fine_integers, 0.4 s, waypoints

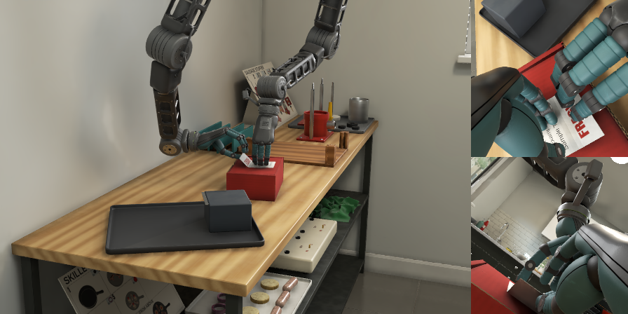R -21 -127 115, 62 52 -59, 40 44 81, 14, tips 15 32 124, 21 61 125, 4 61 126, -13 62 122. L 15 -88 100, -30 21 -93, -60 72 35, 25, tips 15 -26 124, 21 -66 125, 4 -66 125, -12 -68 121. Base. Camera 1414 -1335 589, -75 62 -25, 63 77 1
-2132,-12668,11452,9595,22854,11171,1405,1528,3212,12414,2137,6099,12490,439,6133,12555,-1260,6189,12166,1502,-8832,9969,10143,-27126,-4507,2469,1514,-2633,12437,2082,-6557,12514,403,-6647,12466,-1230,-6821,12147,0,0,0

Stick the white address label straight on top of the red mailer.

-2470,-13081,11663,9583,22849,11184,1420,1522,3173,12490,2135,6107,12489,443,6041,12462,-1258,6196,12164,1285,-8512,9170,10012,-27018,-4712,3814,1526,-2616,12440,2290,-8169,12712,321,-7876,12777,-1227,-7173,12244,27,-40,2
